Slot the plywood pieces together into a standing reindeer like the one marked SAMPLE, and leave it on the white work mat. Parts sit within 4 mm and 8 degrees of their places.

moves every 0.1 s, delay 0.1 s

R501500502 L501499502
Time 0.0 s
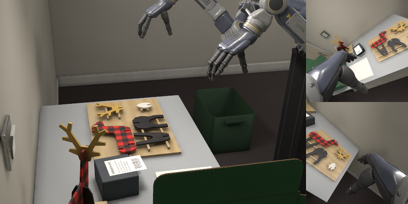C527 R502628651500600500405500469096t515488623i521606624m504606625r487607622l472604602e580624639 L557622544500600500595500531096t515512623i521394624m504394625r487393622l472396602e641617533

B502503497
B508511488
B516522477
B523531467
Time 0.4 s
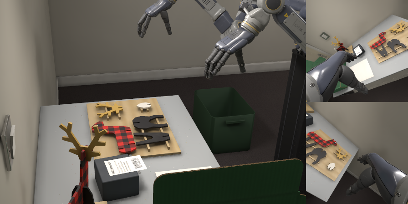C527 R501627653500600500404500471096t515488623i521606624m504606625r487607622l472604602e579624637 L553621544500600500596500529096t515512623i521394624m504394625r487393622l472396602e638617531

R498501495 B529539459
B534545452
B537548448
B537548448
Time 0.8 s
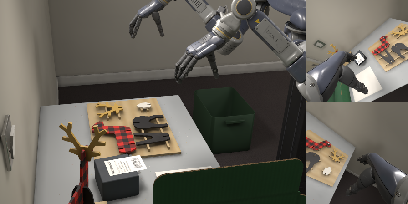C527 R492628649500600500401500484096t515488623i521606624m504606625r487607622l472604602e569624626 L529622534500600500599500516096t515512623i521394624m504394625r487393622l472396602e614617513

B536546449
B533543453
L502498503 B528537460
B521529469
